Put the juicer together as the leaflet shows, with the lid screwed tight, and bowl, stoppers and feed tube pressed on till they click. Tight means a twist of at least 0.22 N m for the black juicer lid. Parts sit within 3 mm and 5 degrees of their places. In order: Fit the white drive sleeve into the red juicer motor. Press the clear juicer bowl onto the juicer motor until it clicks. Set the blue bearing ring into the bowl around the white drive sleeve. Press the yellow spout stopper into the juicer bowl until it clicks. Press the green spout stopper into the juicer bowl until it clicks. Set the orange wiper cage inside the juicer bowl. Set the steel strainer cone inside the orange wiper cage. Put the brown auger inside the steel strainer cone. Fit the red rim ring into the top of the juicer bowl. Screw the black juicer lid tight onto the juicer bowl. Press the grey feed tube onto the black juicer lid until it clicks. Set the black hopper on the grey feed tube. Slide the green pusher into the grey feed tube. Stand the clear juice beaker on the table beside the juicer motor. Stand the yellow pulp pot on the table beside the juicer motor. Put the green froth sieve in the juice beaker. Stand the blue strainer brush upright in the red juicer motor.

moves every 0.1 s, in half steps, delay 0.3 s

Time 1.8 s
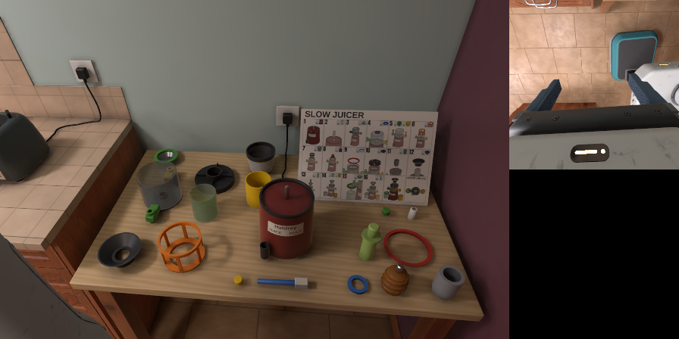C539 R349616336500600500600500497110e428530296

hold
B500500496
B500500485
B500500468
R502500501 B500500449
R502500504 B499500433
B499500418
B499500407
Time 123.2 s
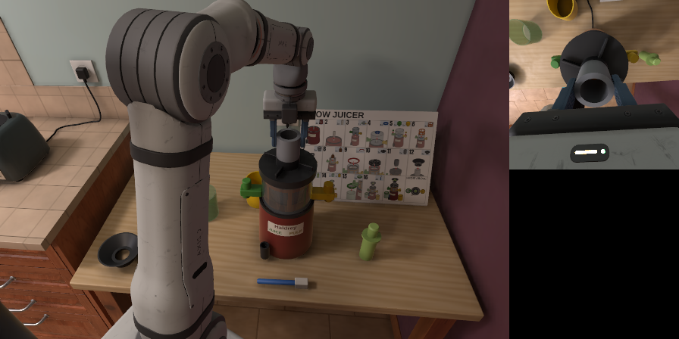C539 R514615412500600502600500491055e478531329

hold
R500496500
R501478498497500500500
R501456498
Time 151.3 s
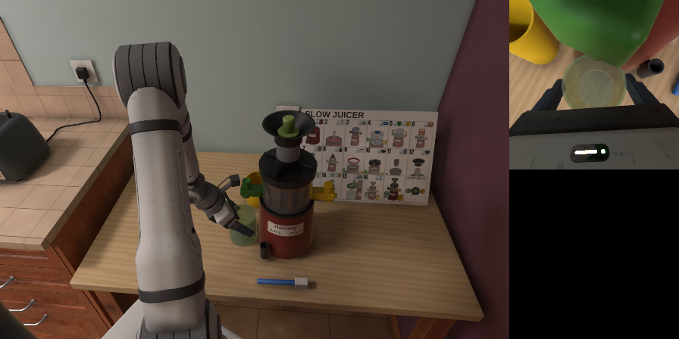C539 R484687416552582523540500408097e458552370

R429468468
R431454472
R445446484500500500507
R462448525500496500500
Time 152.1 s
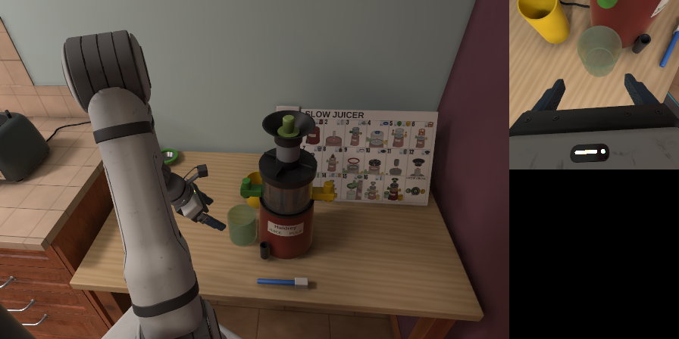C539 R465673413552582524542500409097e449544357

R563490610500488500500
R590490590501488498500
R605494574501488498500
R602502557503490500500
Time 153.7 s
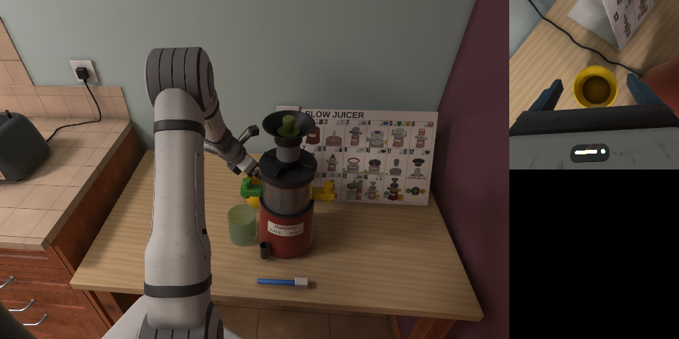C539 R496675454548582532556500417104e468556375

R500536500
R500518500
hold
hold
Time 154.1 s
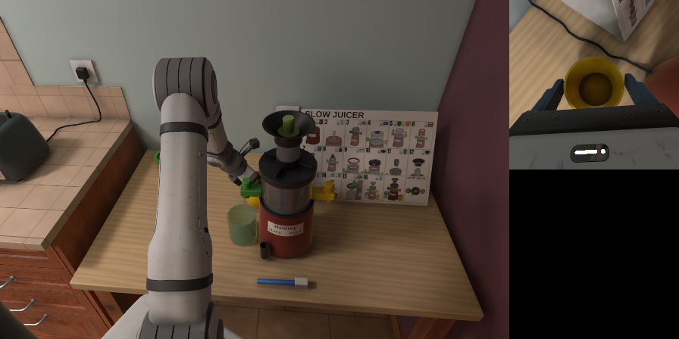C539 R496685454548582532556500417097e468562381

R500498500500500500484
hold
hold
hold
hold
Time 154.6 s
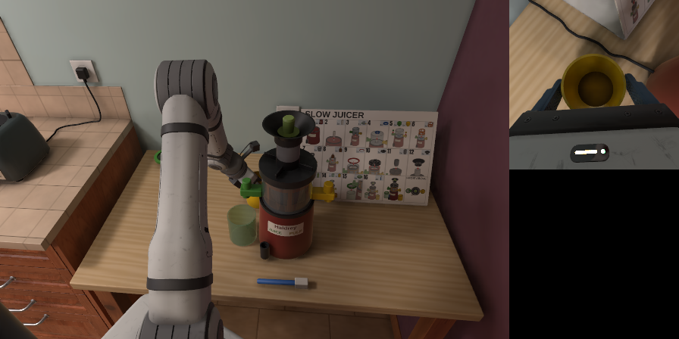C539 R496687454548582532556500417097e468564382

hold
R498482499500500500495
R500460500
R501428498
R501400498
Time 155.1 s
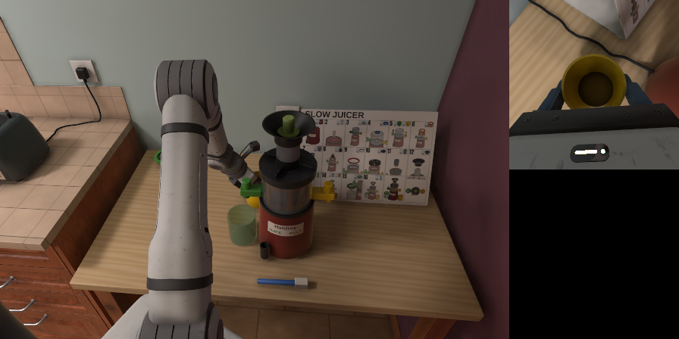C539 R496687454548582532556500417084e468564382

R501380498
R503374500
R504372501500498500500
R506372502
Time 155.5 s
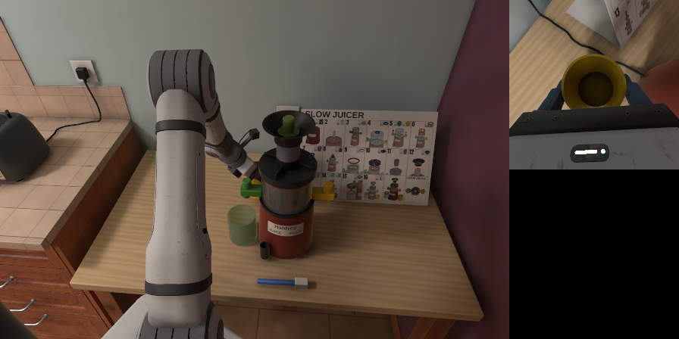C539 R496673454548582532556500417084e468555374

R508370503500498500500
R510372503500496500500
R512372504500494500500
R516372505500494500500
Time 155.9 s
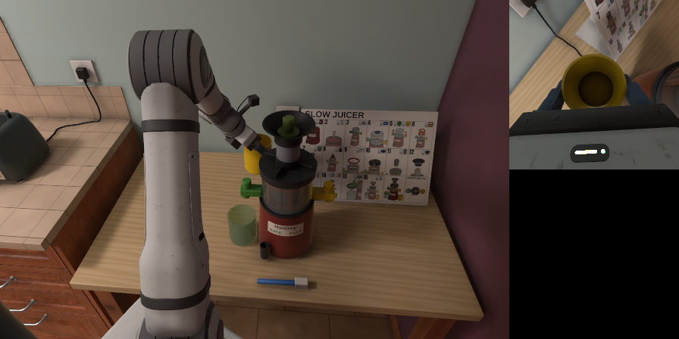C539 R497646454547582533557501418084e468544360

R521374505500492500500
R530376507500490497500
R540382509501484498500
R552398513500480500500
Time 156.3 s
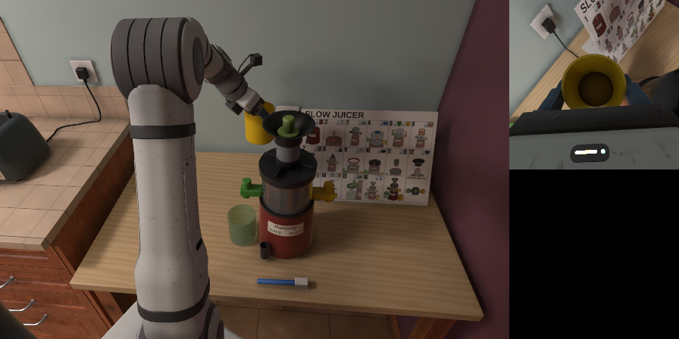C539 R499619455545582535560501420084e469538348

R570438516500474500500
R582482520500468500500
R592526520501462498500
R600552516501456498500
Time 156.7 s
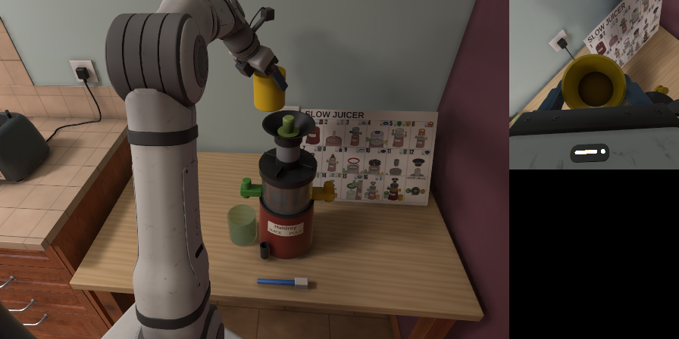C539 R508594457541582540568501427084e472535343

R601566507501452498500
R601570497501452498500
R595574485500450497500
R589576473498446499500
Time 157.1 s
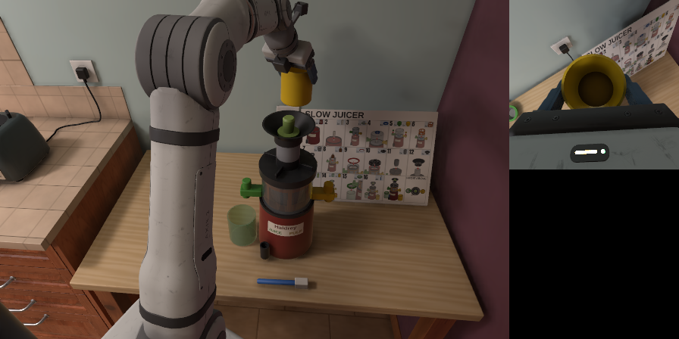C539 R526597461529582550586501448084e480537345

R581578457500444500500
R573580444500442500500
R559580429501444498500
R549578419501444498500
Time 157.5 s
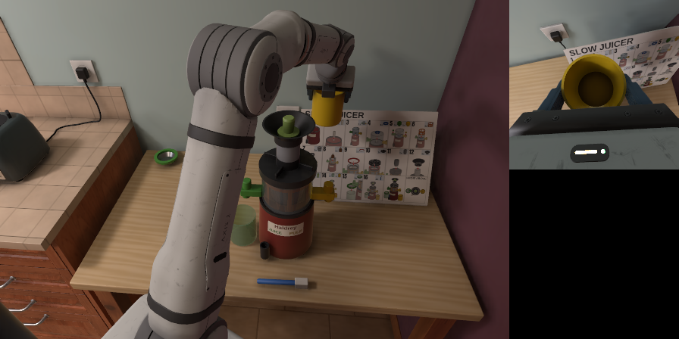C539 R547613458510582557598500483084e494542349

R536574407500446500500
R527572398498448499500
R517568391498452499500
R510566388500454500500
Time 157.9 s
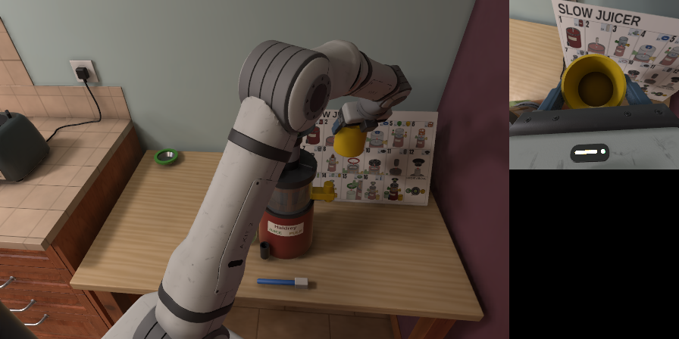C539 R560630444487581557597500523084e509548349

R501568390500454500500
R492576395500456500500
R478590415498462499500
R463602439498468499500
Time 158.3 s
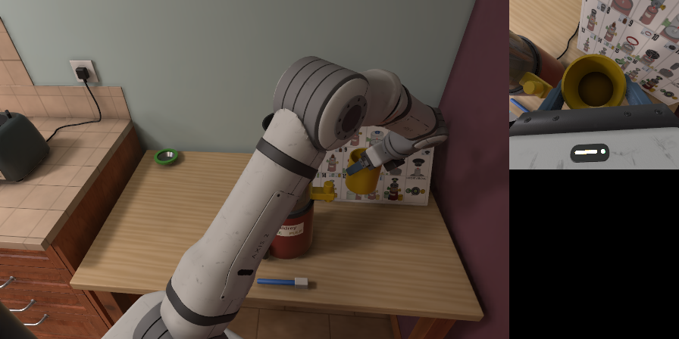C539 R565645422468581549583499556084e519552344

R449606475498478499500
R441604506500486500500
R438584527
R442562535
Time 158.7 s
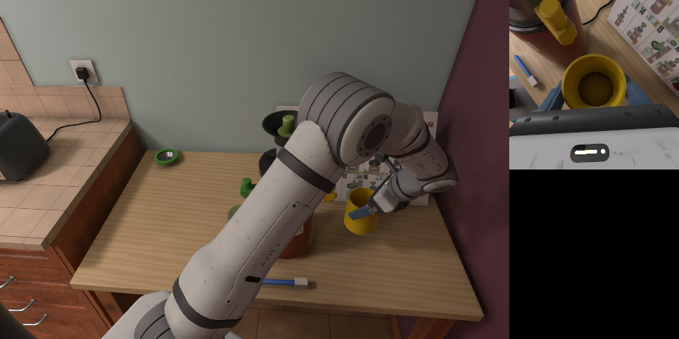C539 R560663404456581538564499577084e526556343

R455534531
R469518522
R487506511
R496500502500500500500
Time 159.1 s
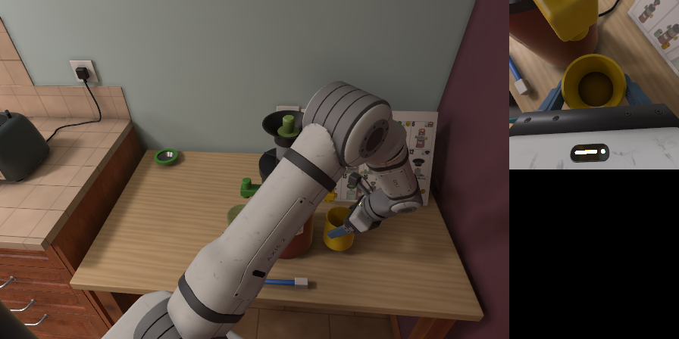C539 R548682408454581535559499581084e528563351

hold
hold
R500504500
R502508501
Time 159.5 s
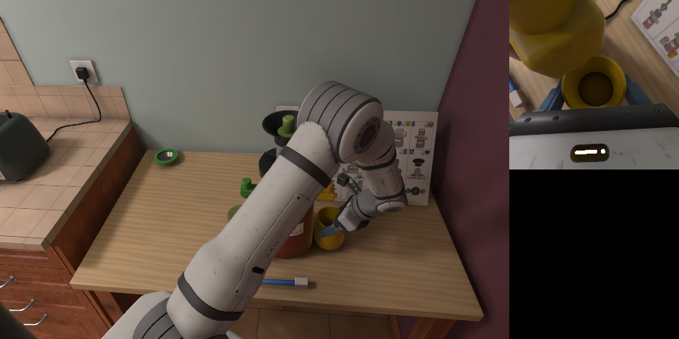C539 R544685411454582535559499580084e527564354

R500510500
R500510500
hold
R500502500
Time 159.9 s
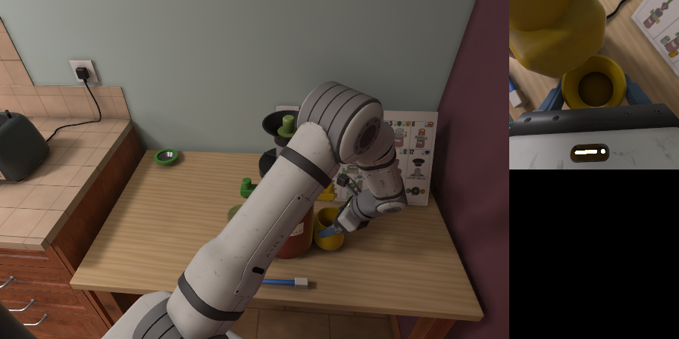C539 R544685411454582535559499580084e527564354

hold
hold
R500500500499500502513
hold
hold
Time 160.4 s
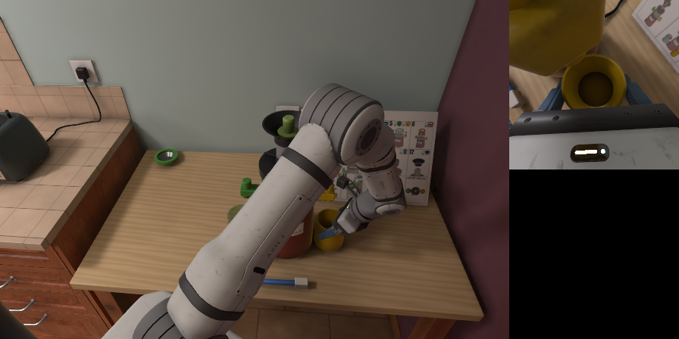C539 R544687411454582535559499580084e528565355

hold
R506496495
R519490487
R538482471
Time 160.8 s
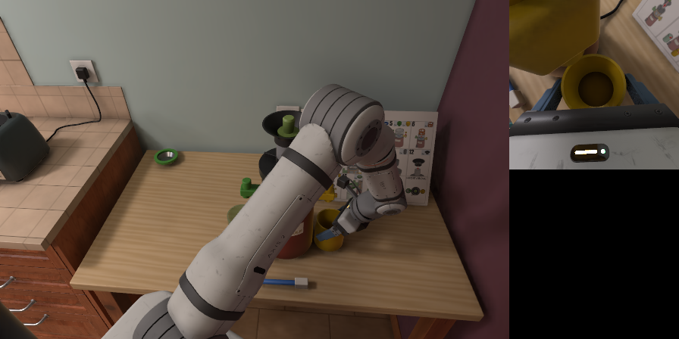C539 R544687411453581534559500580097e528566355

R560474455
R562468449
R545464451500502497500
R511460454496512495514
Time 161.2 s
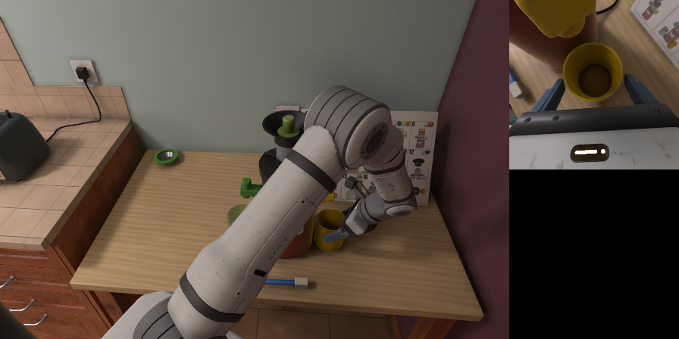C539 R550684407453581535559500580097e529565352

R475450450489530492500
R444442444481544489500
R422438443478552486500
R407442452478550489500
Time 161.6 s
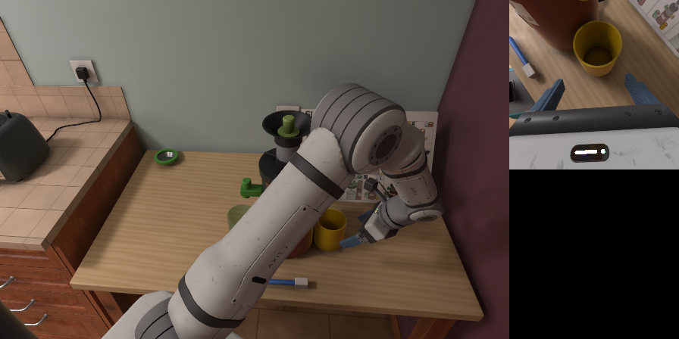C539 R557676396457583536564500576103e530560344

R397446462480544493500
R388452473484538495500
R384456482485532497500
R379460489487526498500
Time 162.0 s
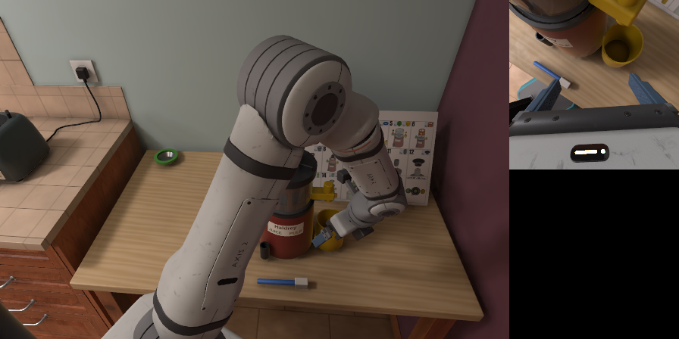C539 R539664385478591535588503548110e508541333

R378464495490522500500
R378466500492518501500
R378468508492516501500
R379474523494516501500
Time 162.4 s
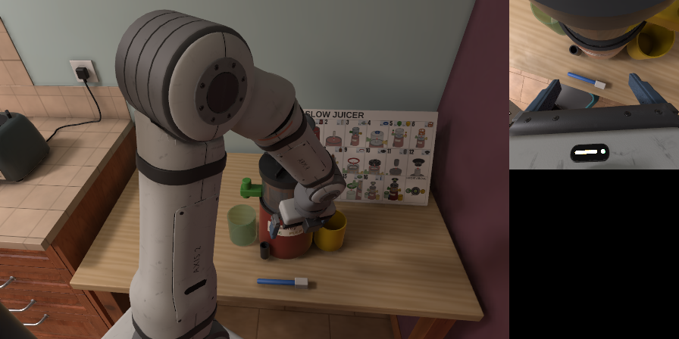C539 R514655382488595529596504526110e483530321

R380482539499514502500
R384490557503514502500
R391496572505512504500
R399500585506510502500
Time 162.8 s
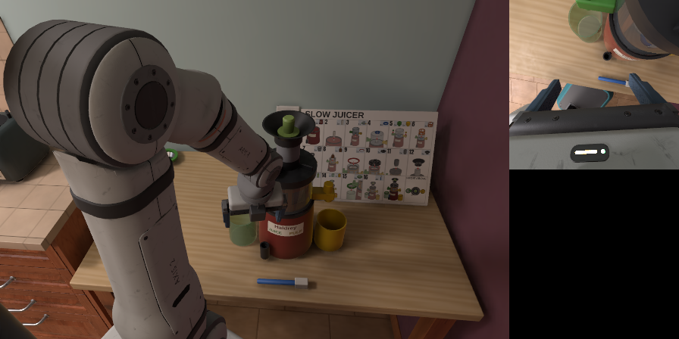C539 R489649384492596526599505513110e469528309

R404506594509510501500
R410512600510508503500
R416516605512506501500
R423518609513506499500
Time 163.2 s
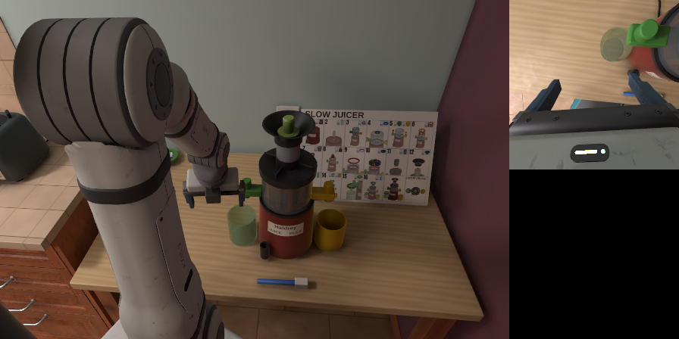C539 R467649399494595530600505505110e468528314

R428522613513506499500
R431524615514506501500
R435526616516504499500
R438526618516504499500
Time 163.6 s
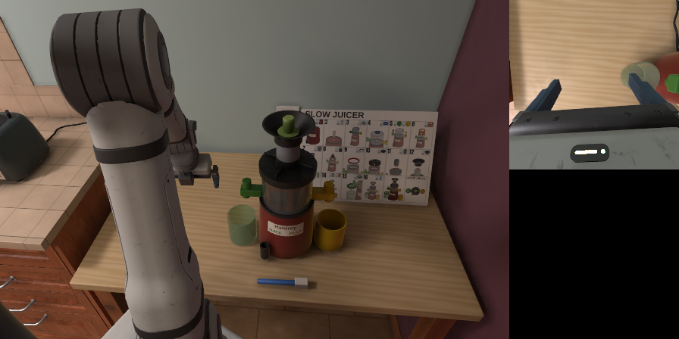C539 R450652421496592538600504499110e463531332

R443528619516504499500
R444530620517504497500
R444532620517502497500
R444534620517502497500
